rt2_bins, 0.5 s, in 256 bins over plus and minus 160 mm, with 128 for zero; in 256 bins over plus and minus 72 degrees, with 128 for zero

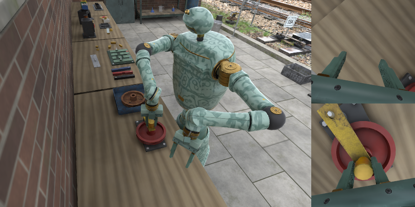R 460 126 100, 0 -1 -100, -86 51 0, 35. L 482 405 133, 41 16 -90, 36 -93 0, 72. Base. Camera 855 754 842, -43 -65 -63, -85 53 4

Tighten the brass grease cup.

0 128 128 128 128 128 127 147 128 128 128 128 128 128 89 128 128 128
